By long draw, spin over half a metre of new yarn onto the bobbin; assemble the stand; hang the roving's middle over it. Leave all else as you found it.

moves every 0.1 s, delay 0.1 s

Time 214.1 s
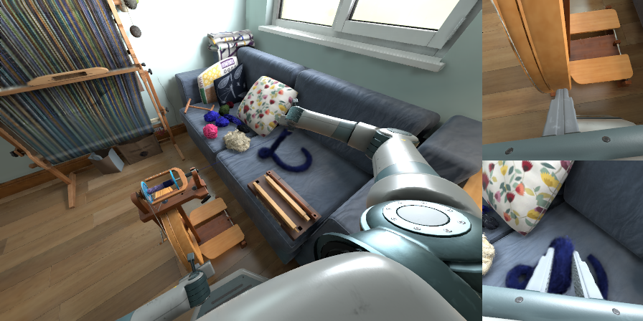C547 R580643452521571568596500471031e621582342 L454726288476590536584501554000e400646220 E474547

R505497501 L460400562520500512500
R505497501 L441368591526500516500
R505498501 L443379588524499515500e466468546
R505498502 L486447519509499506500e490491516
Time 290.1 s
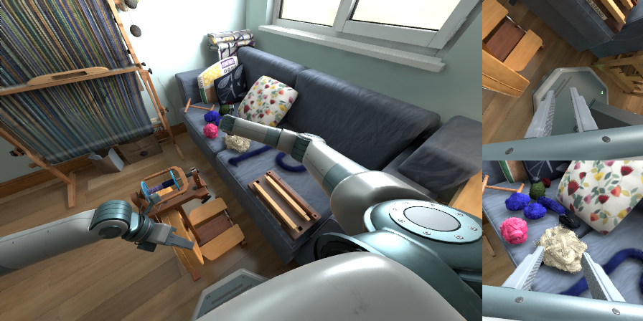C547 R496642453505564577598512483070e567598357 L460654292545589502588457478029e357586248 E474547

R496406535513502506500
R498406532513502506500
R500406528513502506500
R501408525513502506500
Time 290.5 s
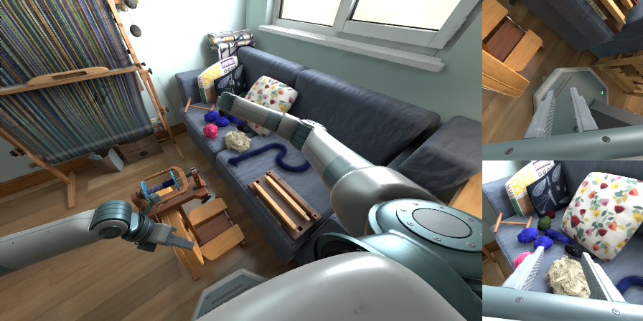C547 R495612464503553585596521484070e565587361 L460654292545589502588457478029e357586248 E474547

R502417520511502506500
R503429516510502505500
R503447511507501504500
R502463507505501502500
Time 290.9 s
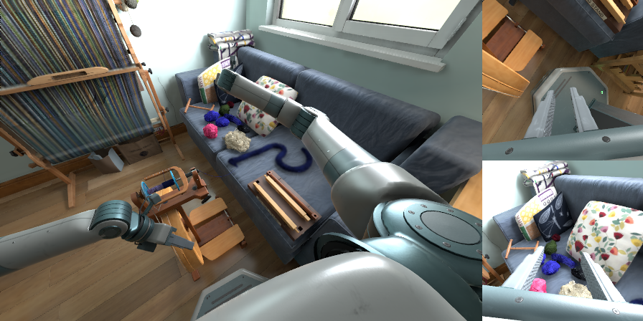C547 R495587471502543590594529484070e564578365 L460654292545589502588457478029e357586248 E474547

R502478503
R501488501502500501500
hold
hold
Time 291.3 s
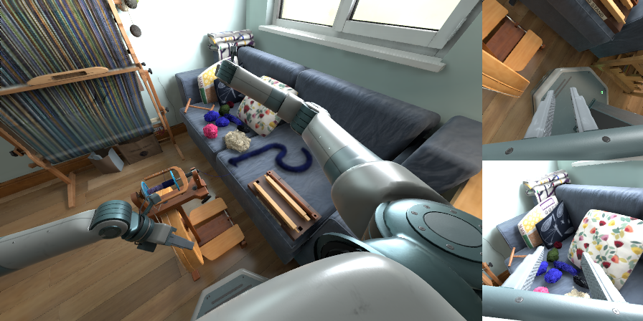C547 R496580472502540592594531485070e564574365 L460654292545589502588457478029e357586248 E474547

R500499499
hold
B500500498
B499501493
B499502486
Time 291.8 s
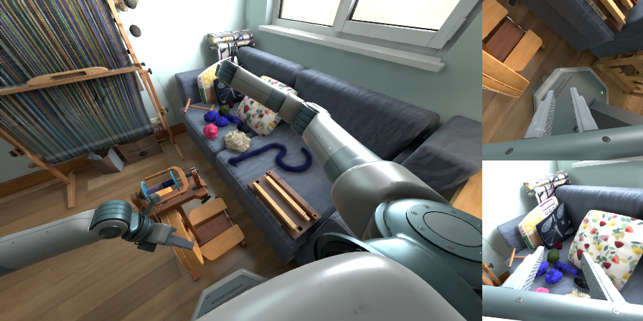C547 R496580472501539592594531485070e564574365 L460654292545589502588457478029e357586248 E474547

B498503478
B497504469
B496505461
B495505454
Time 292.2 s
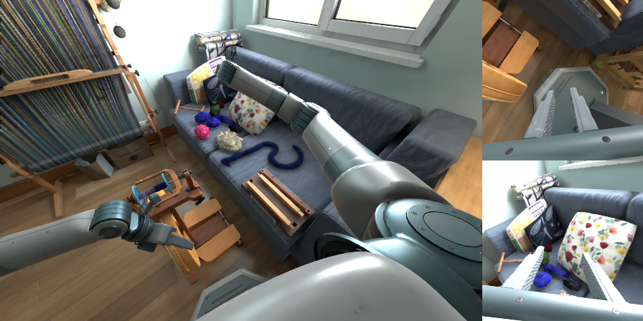C547 R496580472502539592594531485070e562574366 L460654292545589502588457478029e357586246 E474547

B495506448
B495507442
B494508436
B493509430
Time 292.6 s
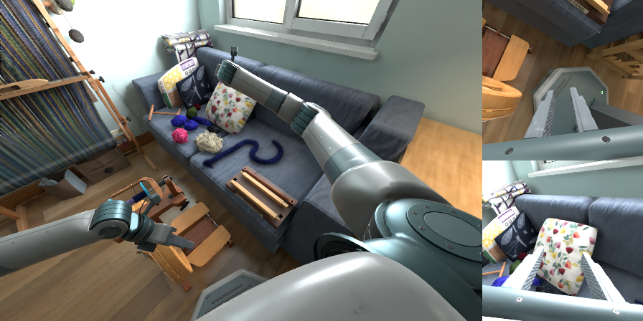C547 R496580472501539592594531485070e561574367 L460654292545589502588457478029e357586245 E474547

B493510425
B493510421
B493510418
B492511415
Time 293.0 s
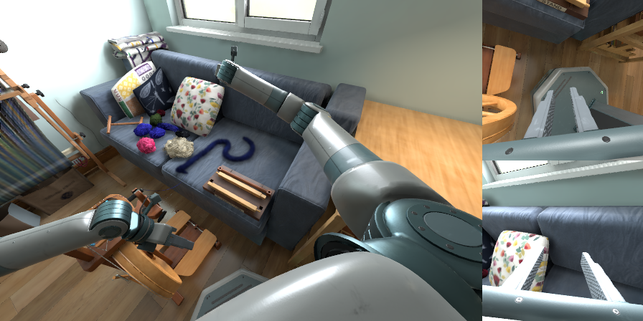C547 R496580472501539592594531485070e560574367 L460654292545589502588457478029e357586244 E474547

B492511413
B492511412
B492511411
B492511411
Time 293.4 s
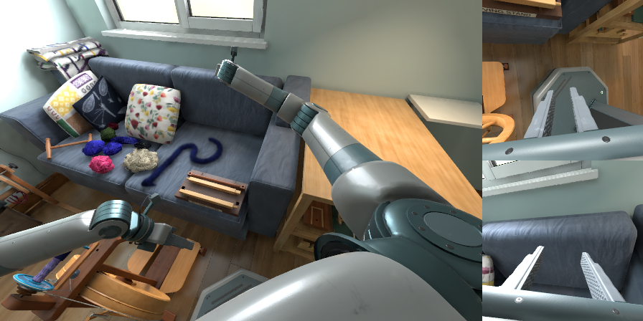C547 R496580472501539592594531485070e560574367 L460654292545589502588457478029e357586244 E474547

B492511412
B492511415
B492511417
B493511420
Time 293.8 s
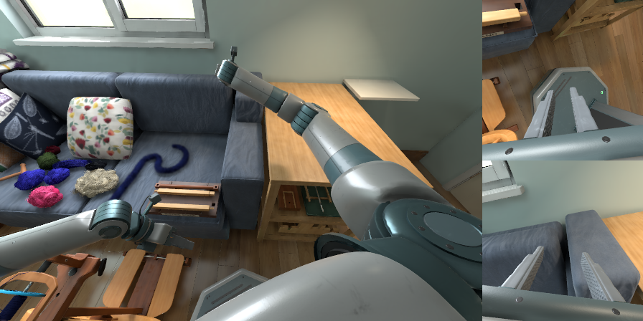C547 R496580472501539592594531485070e560574367 L460654292545589502588457478029e357586244 E474547

B493510423
B494509428
B494508433
B494508438
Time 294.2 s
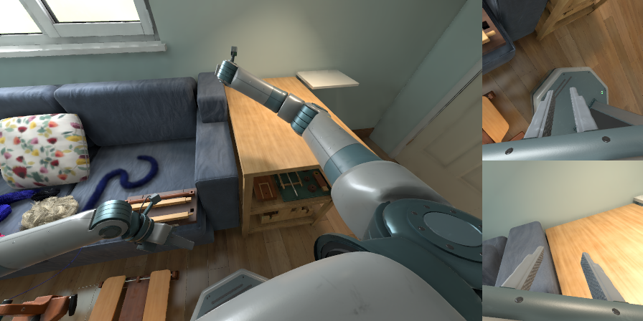C547 R496580472501539592594531485070e561574367 L460654292545590502588457478029e357586245 E474547

B494507444
B495506451
B496505459
B497504466
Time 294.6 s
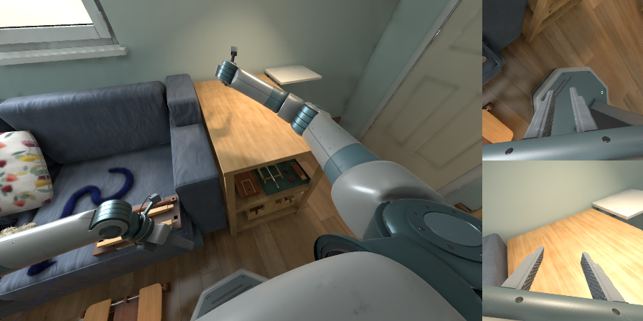C547 R496580472501539592594531485070e564574365 L460654292544590502588457478029e357586248 E474547

B498503474
B499502482
B499501490
hold
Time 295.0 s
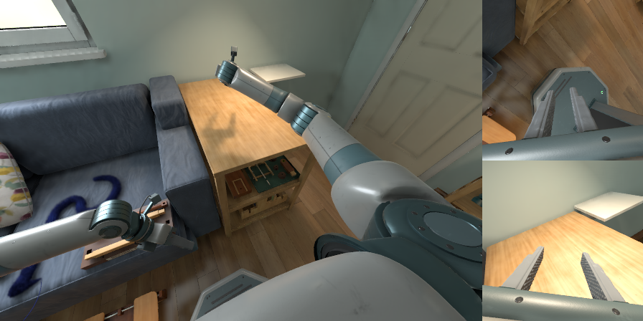C547 R496580472501539592594531485070e564574365 L460654292545590502588457478029e357586248 E474547

hold
hold
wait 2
E506500
E526501
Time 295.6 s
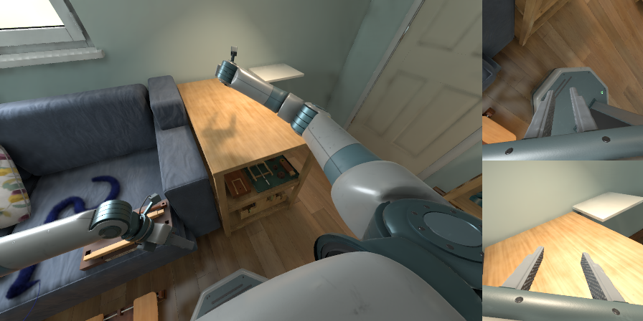C547 R496580472501539592594531485070e564574365 L460654292545589502588457478029e357586248 E474547

E558502
E593503
E622503
E639504
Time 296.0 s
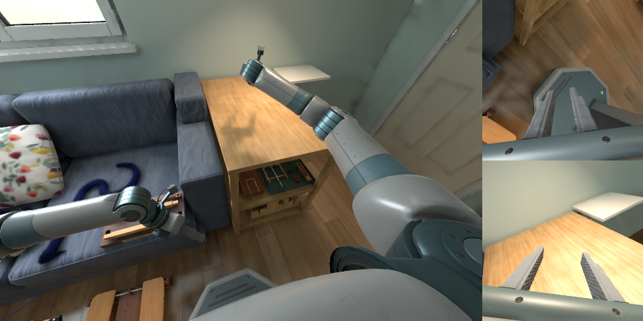C547 R539579470518539590590531469070e587574353 L472654300544589494582457463029e363586275 E485547

E642504
E631504
E606503
E571502
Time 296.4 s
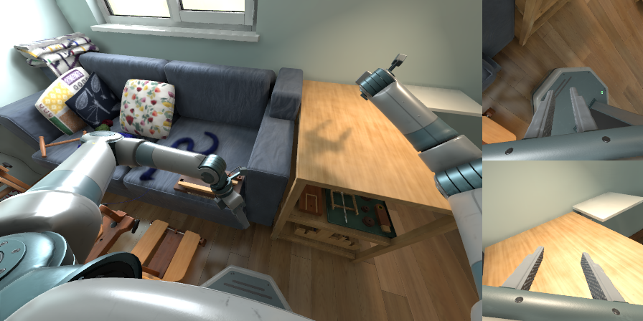C548 R664579415564539566558531425070e640574290 L514654308534589471549457424029e409585346 E517548

hold
hold
hold
hold
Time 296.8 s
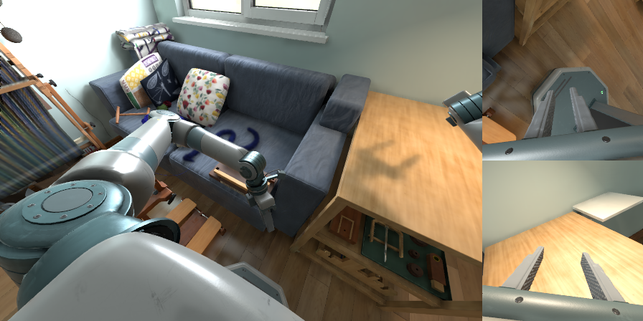C549 R703579372578539549539531413070e650574256 L532653304526589464530457415029e439585366 E531549

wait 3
L499500501499498501500
L497502506497492504500
L494506515492482508500
L490510527486470514500e477496497
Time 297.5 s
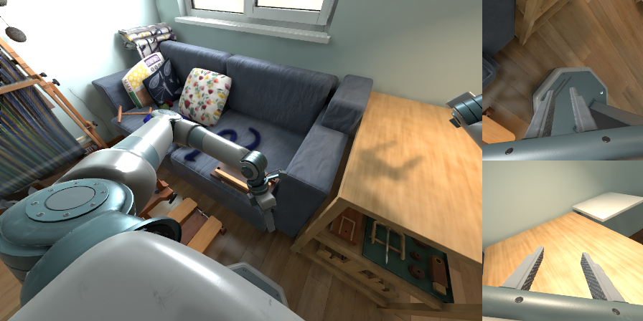C549 R704579371578539549538531413070e650574255 L533654304526589463532456416029e440585366 E532549

L486513539480457519500e468493495
L482513552476445523500e461490493
L479512563472435526500e455490490
L476510573469429526500e451487488
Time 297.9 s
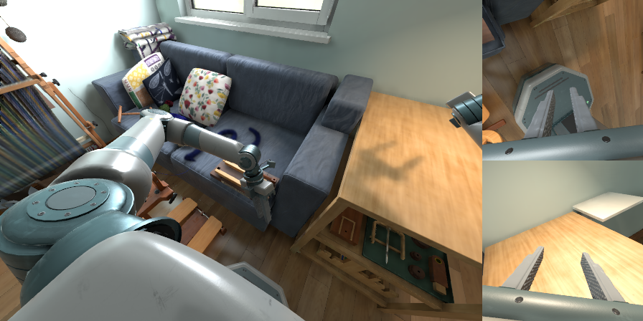C549 R704579371578539549538531413070e650574255 L529657315526587457569452445029e431584365 E532549

L473508580468426525500e451487486
L471504585469427522500e454486485
L469501584471432519500e458488484
L470499577474440515500e464488485
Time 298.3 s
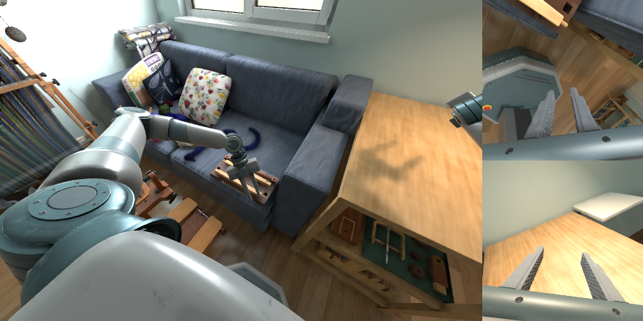C549 R704579371578539549538531413070e651574255 L521660339539579453592472528029e415579360 E532549

L473498563480452510500e473490488
L479498545486466506500
L487498526493481504500
hold
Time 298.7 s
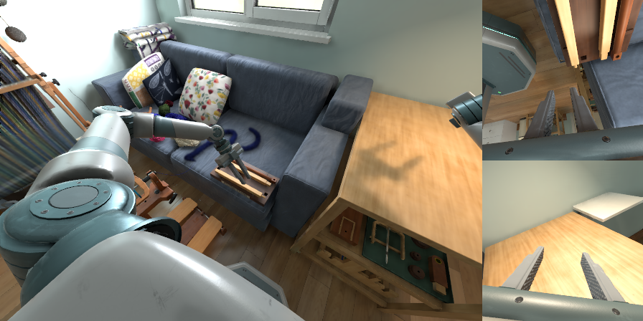C549 R704579371578539549538531413070e651574255 L512660361554575461561497579029e405576356 E532549

hold
L500499500500500500500
hold
hold
